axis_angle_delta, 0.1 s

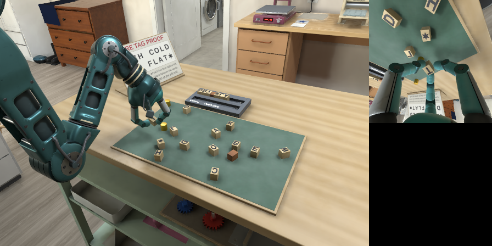R 408 -30 78, 26 15 -96, -28 96 7, 23, tips 0 -21 152, 14 8 150, -18 11 152. Base. Camera -90 -481 494, 69 46 -55, 52 -85 -6

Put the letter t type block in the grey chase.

position: 2.9 -1.3 0.3; rotation: 0.40 -0.36 -0.84 25.0; gripper: 0.8; thumb: 0.0 0.3 -0.1; index: 0.0 0.0 0.0; middle: 0.5 -0.3 -0.2
